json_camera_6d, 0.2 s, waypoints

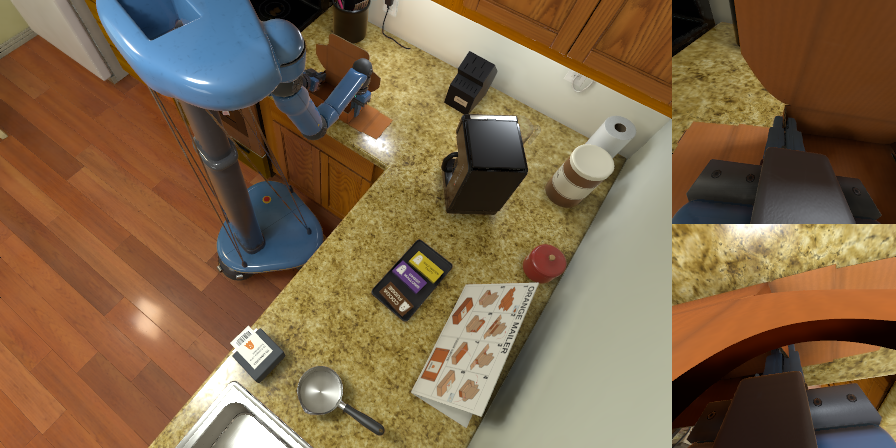R 81 -474 1836, -9 53 84, 79 56 -26, 6. L -62 -644 1884, 54 -43 73, 79 55 -26, 6. Base. Camera 1458, 2 -44 -90
{"right": {"position": [0.081, -0.474, 1.836], "rotation": [0.607, -0.642, 0.468, 0.789, 0.556, -0.262], "gripper": 0.006}, "left": {"position": [-0.062, -0.644, 1.884], "rotation": [0.291, -0.714, -0.637, 0.793, 0.552, -0.257], "gripper": 0.006}, "base": [0.000, 0.000, 0.000]}

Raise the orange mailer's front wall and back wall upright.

{"right": {"position": [0.080, -0.469, 1.840], "rotation": [0.612, -0.643, 0.460, 0.785, 0.562, -0.260], "gripper": 0.000}, "left": {"position": [-0.061, -0.638, 1.898], "rotation": [0.288, -0.710, -0.643, 0.792, 0.554, -0.257], "gripper": 0.000}, "base": [0.000, 0.000, 0.000]}
